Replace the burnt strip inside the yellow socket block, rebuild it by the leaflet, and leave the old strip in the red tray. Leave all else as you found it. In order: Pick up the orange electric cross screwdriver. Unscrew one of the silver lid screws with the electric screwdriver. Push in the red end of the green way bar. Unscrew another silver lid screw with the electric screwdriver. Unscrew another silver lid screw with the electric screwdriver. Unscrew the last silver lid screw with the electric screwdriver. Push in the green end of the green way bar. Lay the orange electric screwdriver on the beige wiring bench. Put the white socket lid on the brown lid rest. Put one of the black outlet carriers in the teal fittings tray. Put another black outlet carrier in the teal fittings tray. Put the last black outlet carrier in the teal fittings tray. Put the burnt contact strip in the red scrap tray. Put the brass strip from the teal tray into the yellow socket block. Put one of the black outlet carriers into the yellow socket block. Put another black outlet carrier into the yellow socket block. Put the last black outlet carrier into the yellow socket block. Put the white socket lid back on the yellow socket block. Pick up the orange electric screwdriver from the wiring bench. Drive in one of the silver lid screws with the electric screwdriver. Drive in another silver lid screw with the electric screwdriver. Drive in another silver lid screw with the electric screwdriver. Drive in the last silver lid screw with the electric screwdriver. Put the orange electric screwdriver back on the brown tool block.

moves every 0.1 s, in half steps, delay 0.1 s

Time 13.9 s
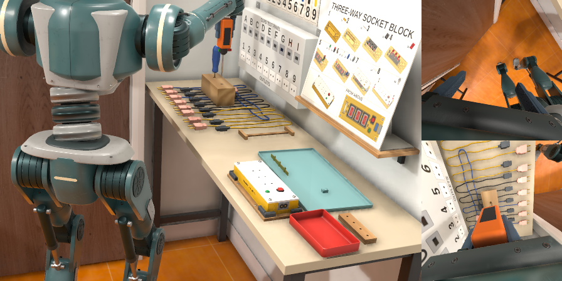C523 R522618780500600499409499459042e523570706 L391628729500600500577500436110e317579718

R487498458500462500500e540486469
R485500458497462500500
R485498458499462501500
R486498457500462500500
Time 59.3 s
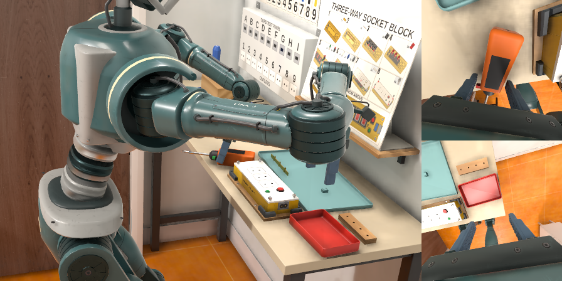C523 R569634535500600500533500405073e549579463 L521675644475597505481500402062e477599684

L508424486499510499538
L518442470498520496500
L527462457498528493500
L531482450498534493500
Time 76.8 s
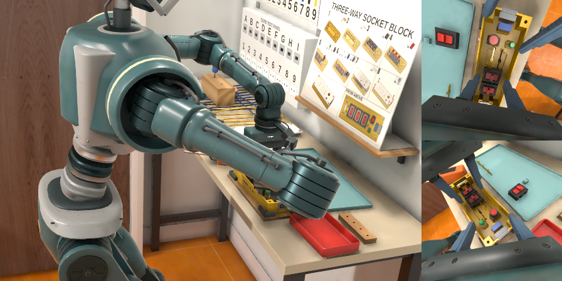C523 R554667578511569572599500485073e550606468 L547666600501600499405500468052e506598663

L501540501
L500524500
hold
L501502499
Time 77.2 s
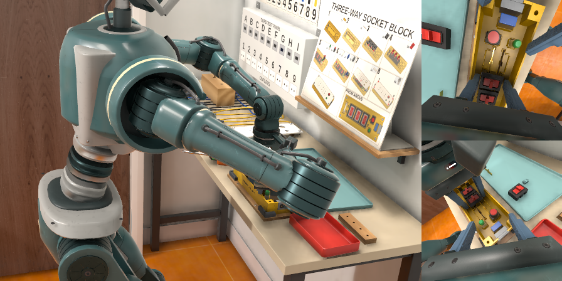C523 R554667578511569572599500485073e550606468 L546674601500600499405500468052e505602662

L501502499500500500480
hold
hold
hold
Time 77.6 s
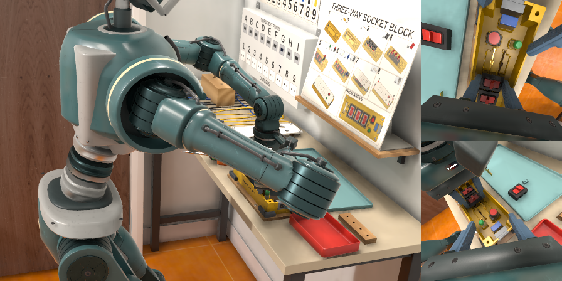C523 R554667578511569572599500485073e550606468 L547674600500600499405500468044e506602662

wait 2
L499486501
L500470500
L503454500
L509450503
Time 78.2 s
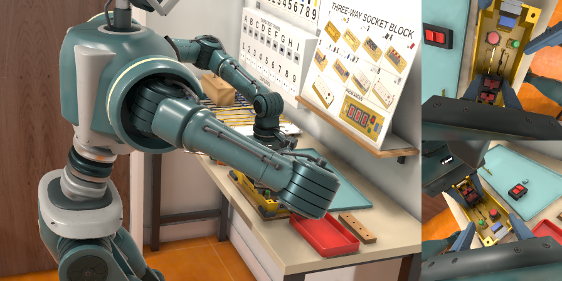C523 R554667578511569572599500485073e550606468 L546671600500600499405500468044e505601662

L526464505
L547482509
L571496515e519490477
L585498520
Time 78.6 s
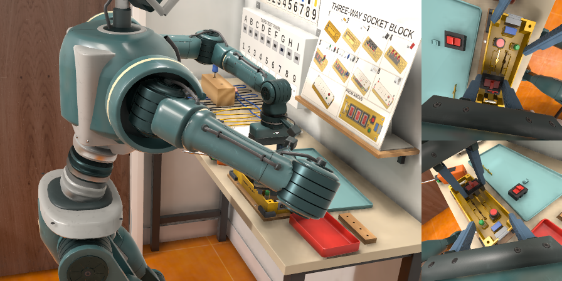C523 R554667578511569572599500485073e550606468 L550664601500600499405500468044e507597661

L588500520
L583502517
L567512514
L547526511
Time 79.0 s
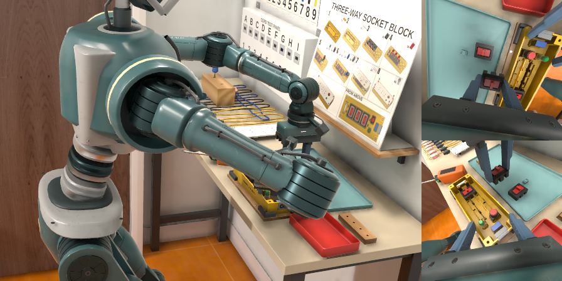C523 R554667578511569572599500485073e550606468 L570663605499600499405499468044e513597653

L524544506
L509556503
L503552500
L501536501
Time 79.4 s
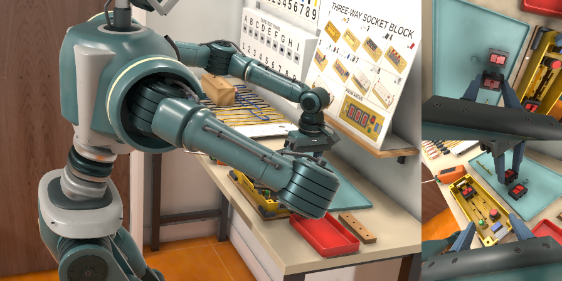C523 R554667578511569572599500485073e550606468 L576670607500600499405500468044e515602647

L500520500
Le501496499
hold
hold
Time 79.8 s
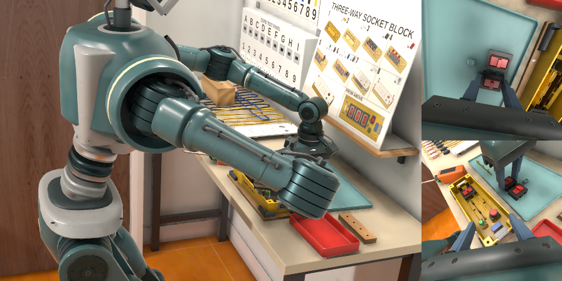C523 R554667578511569572599500485073e550606468 L576677607500600499405500468044e515604646

hold
hold
L501500501500500500510
L501500501500500500508
hold
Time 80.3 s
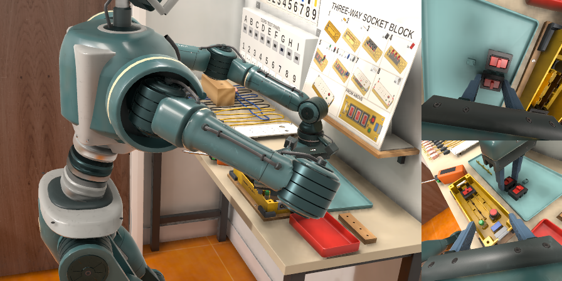C523 R554667578511569572599500485073e550606468 L576677607500600499405500468046e515604646

hold
L501492501
L501472501
L500454500
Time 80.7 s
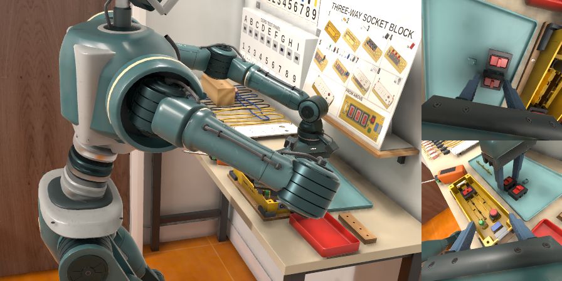C523 R554667578511569572599500485073e550606468 L576675607500600499405500468052e515603647

L499446499
L486452500
L468472502
L445488506
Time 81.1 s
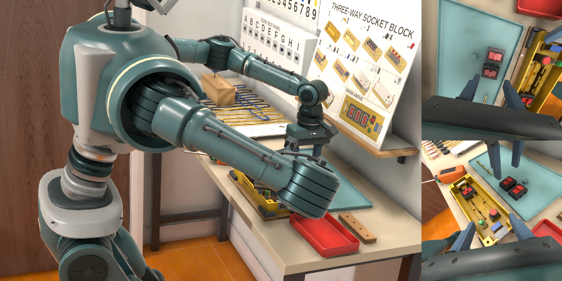C523 R554667578511569572599500485073e550606468 L574664607501600499405500468052e514598650

L422498507e463490556
L407500508e456490561
L403502510e452492559
L413506508
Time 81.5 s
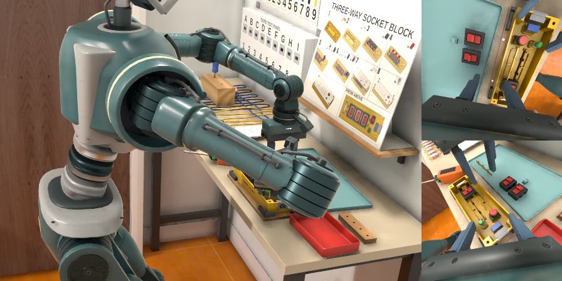C523 R554667578511569572599500485073e550606468 L556663609501600499405501468052e507596662

L434508506
L458520504
L479540502
L493550502
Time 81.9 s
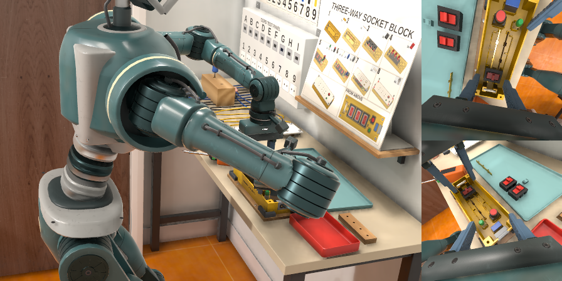C523 R554667578511569572599500485073e550606468 L544666610501600499405501468052e499596669

L500546500
L500532500
hold
L503504500
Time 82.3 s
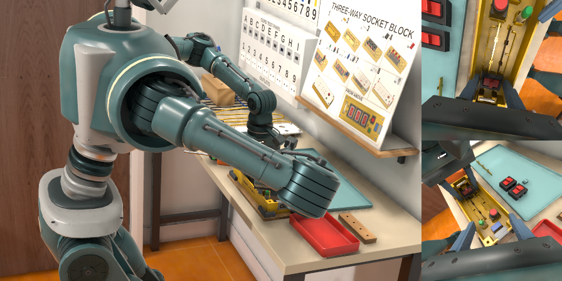C523 R554667578511569572599500485073e550606468 L543674610500600499405500468052e499601669

L503502500500500500480
hold
hold
hold
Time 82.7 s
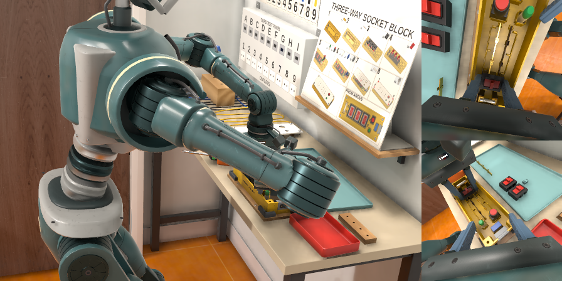C523 R554667578511569572599500485073e550606468 L543674610501600499405500468044e499602669

hold
hold
L500484500
L500468500
L503454500
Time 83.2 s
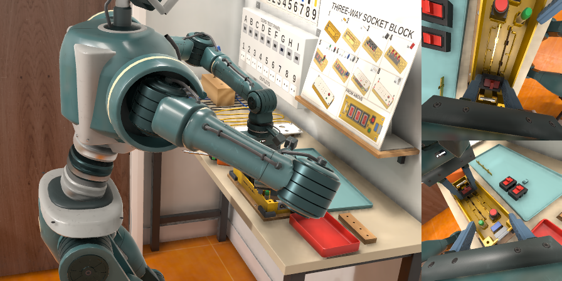C523 R554667578511569572599500485073e550606468 L543672610501600499405500468044e499601669

L509452503
L527466506
R501516496 L548484513
R503500497 L571494518e523492478
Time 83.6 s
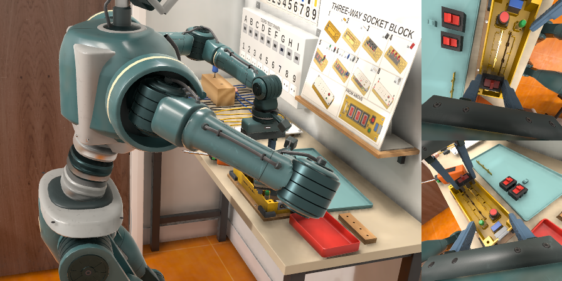C523 R554667578511569572599500485073e550606468 L547664611500600499405500468044e499597669

R503482497494500500460 L587498524e533490468
R503468497492502500460 L588500523
R503468494489506500460 L583500520
R504478493482512502460 L564510517
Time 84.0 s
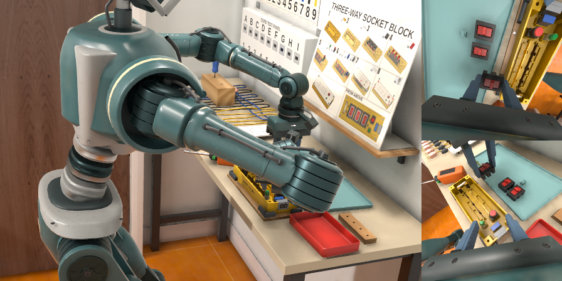C523 R554664577511572569599500484059e551603468 L563663615500600499405499468044e506596663

R505488491475516506460 L546526513
R505490489471518508500 L523544508
R508490486471518508500 L507556504
R505490486471518508500 L501550501
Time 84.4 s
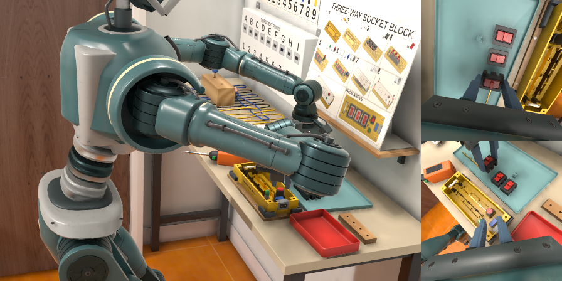C523 R555660575515583554596500473023e554599473 L573669618500600499405499468044e510599656

R505490486469518509500 L500536500
R505488486469520512500e518466545 L500518500
R504488487471520514500
R502488486472518515500
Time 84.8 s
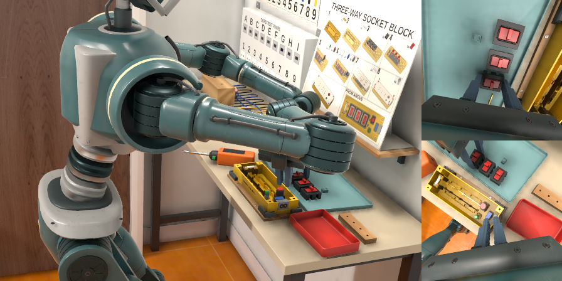C523 R557657572514595529591500458009e558592482 L573677618500600499405500468044e510603655

R502488486472518515500 L500500500
R504488487474518514500
R502488489476516513500
R501490490483512512500
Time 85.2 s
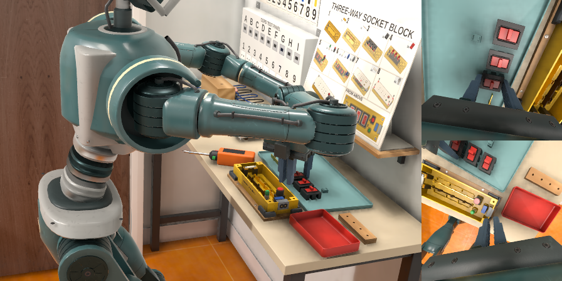C523 R557655569506599510585500447009e561588490 L573677618500600499405500468044e510604655

R500494494489508509500
R500498497493504504500
R500500500497502500500
R500500500
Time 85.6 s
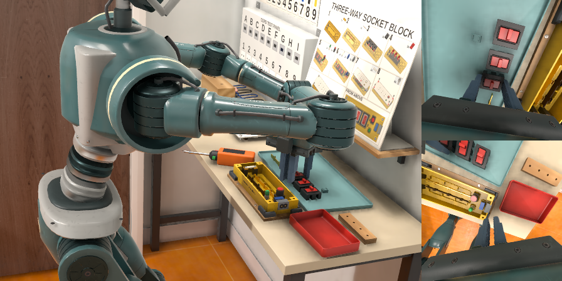C523 R557654568500600500581500442009e561587494 L573677618500600499405500468044e510604655

hold
L500500500500500500510
L500500500500500500508
hold
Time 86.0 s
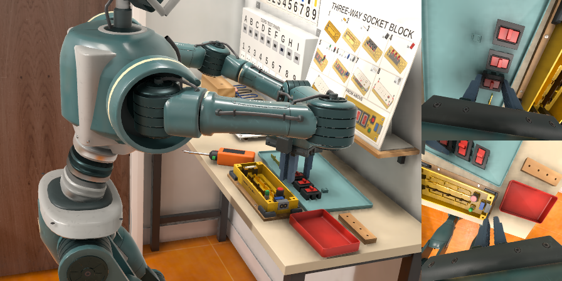C523 R557654568501600500581499441009e561587494 L573677618500600499405500468048e510604655

hold
R500500500500504500500 L500498500
R500500500500520500500 L500482500
R500502500500538500500 L500466500e500476506
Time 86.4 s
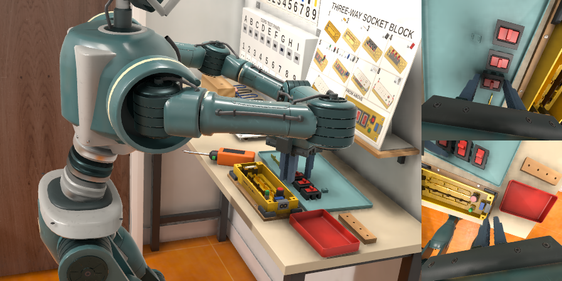C523 R557654568501600500580499441009e561587494 L573677618500600499405500468052e510603655

R500502500500564500500 L499454504
R500500500500584500500 L495452511500500500469
R500500500501596501500 L487466526499502501500
R500500500501600501500 L483484544499504501500
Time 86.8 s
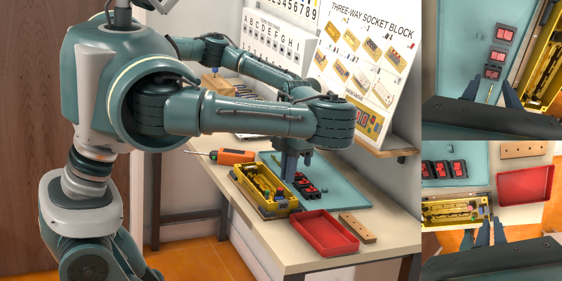C523 R557654568500600499538499408009e561587494 L572666619500600499405500468042e509598657

R500500500500602500500 L474496566500504500500
R500500500500602500500 L465500577500506500500
R499500501500602500500 L467500573500506500500
R500500500500602500500e500496500 L473502560501504501500e466492534
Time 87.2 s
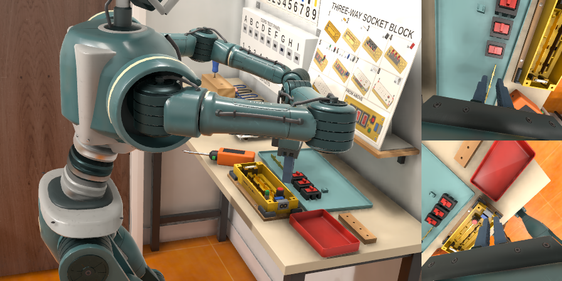C523 R557654568500600500463500407009e561588494 L566665634500600499404500472021e502597667

R500500500500598500500 L484506540e479494519
R500500500500590500500 L492510523500502500500e488500510
R500500500500570500500 L497508509
R499500501500548500500
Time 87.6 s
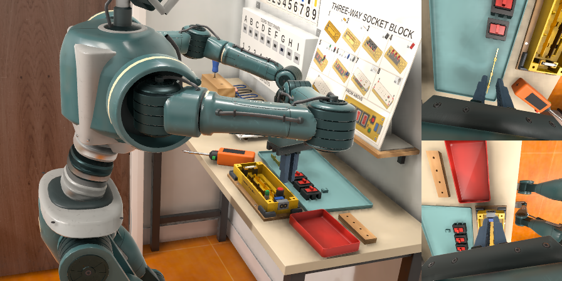C523 R557654568500600500412500453009e561588494 L563667642500600499404500473021e496596672

R496504513500524500500
R490510529
R483516547
R478522561
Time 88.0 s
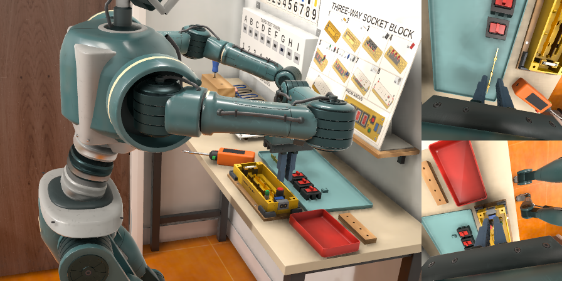C523 R556655571500600500405499467009e562589497 L563667642500600499404500473021e496596672

R475524570
R475524570
R479520557
R484516543
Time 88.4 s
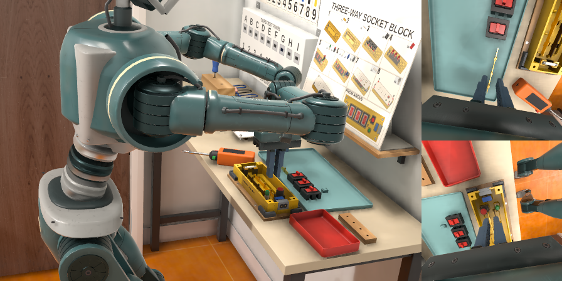C523 R551660585499600499406499467009e562592512 L563667642500600499404500473021e496596672

R492516526
R498516511
R500510503
R500504500
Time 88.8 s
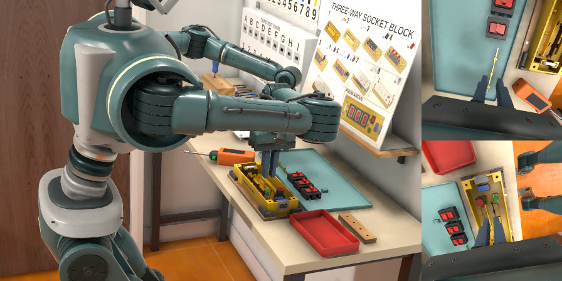C523 R549664591499600500406499467009e561595519 L563667642500600499404500473021e496596672

hold
hold
R494512497 L500514500
R491524495 L500526500
R491534495 L500538500
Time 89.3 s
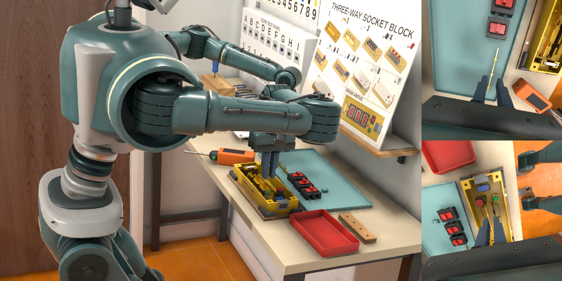C523 R549665591500600500406499467009e561595519 L563668642500600499404500473021e496597672

R496534496 L501542499
R497530497 L500538500
R500526500 L500526500
R500522500
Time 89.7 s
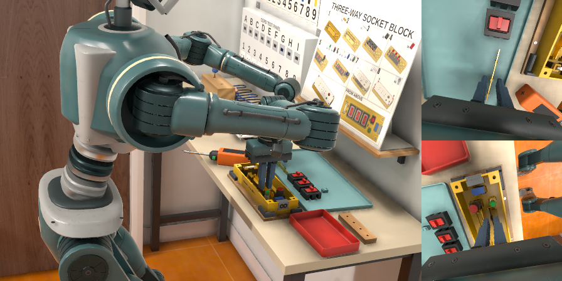C523 R547672590499600500406499467009e560599519 L564676642500600499404500473021e497601671

R500518500 L500502500
R500510500 L500500500
hold
R500502500500500500490 L500500500500500500480
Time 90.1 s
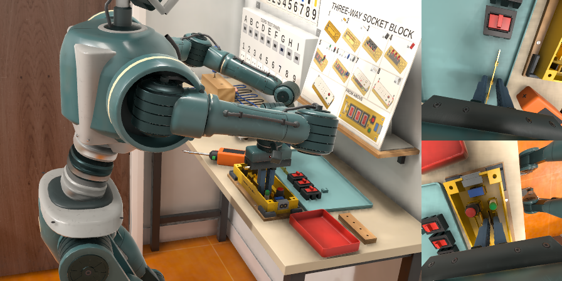C523 R547675590499600500406499467009e560601519 L563678641500600499404500473021e497602671

hold
hold
hold
hold
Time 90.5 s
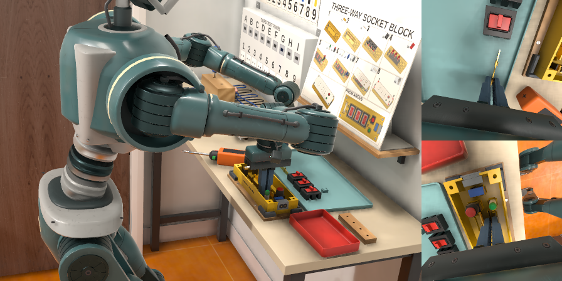C523 R547675590499600500406499467004e560601519 L563678641500600499404500473005e497602671

hold
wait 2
R500490500
R500474500
R499454501
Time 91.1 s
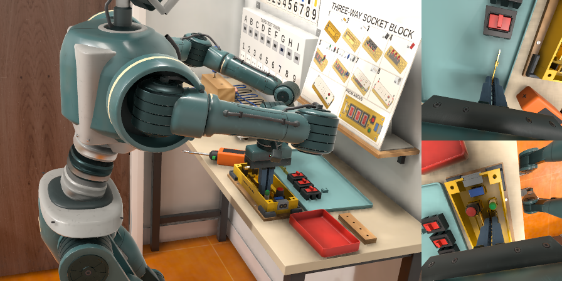C523 R547674590499600500406499467004e560601519 L563678641500600499404500473004e497602671

R501444499 L500498500
R508454488 L500482500
R516468477500498500500 L500462500
R528484458 L500446500
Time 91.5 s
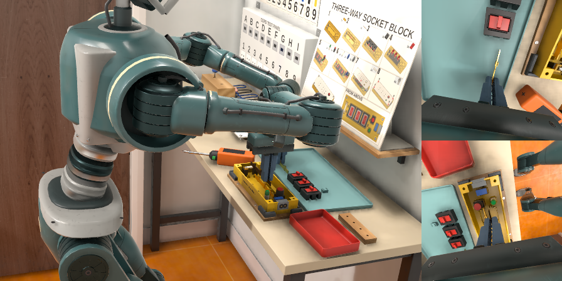C523 R549664589500600500406500467004e561595517 L563675642500600499404500473004e497601671

R542496441500498500500 L498442496
R550500426 L492456482e503474503
R557500419500498500500 L483476465500498503500
R560500416 L476490444
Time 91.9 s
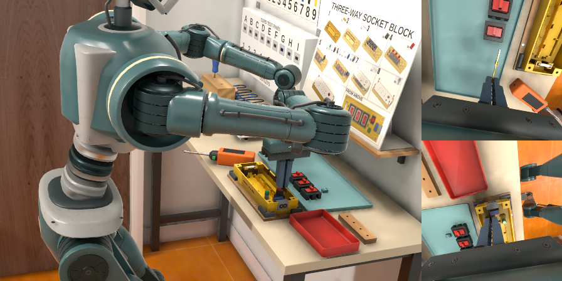C523 R556662577500600500406500466004e562593504 L563665640500600499404500473004e496596672

R560500413500498500500 L468496426500496500500
R560500413500496500500 L462500415
R558500415e482488428 L458502408500496500500
R558500418497498500500 L458502405e522502480
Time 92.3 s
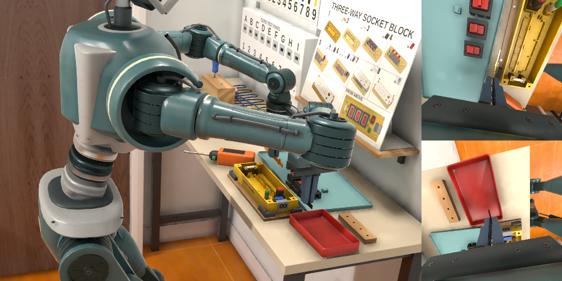C523 R571663556500600501407500463004e559592486 L555664622500600500404500471004e498596671

R553500426 L459500409499496501500e525498477
R542510438500498500500 L465500420
R531522455 L473504439500498500500
R518532475 L482514461
